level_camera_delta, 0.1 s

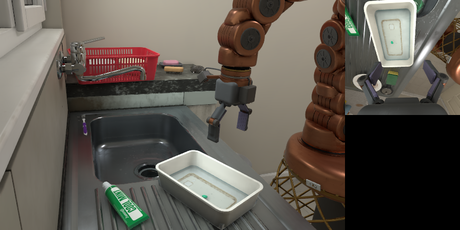R 141 275 610, 0 100 0, 74 0 67, 96. Camera 448, 1 35 94, 100 -4 0

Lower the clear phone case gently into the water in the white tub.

done
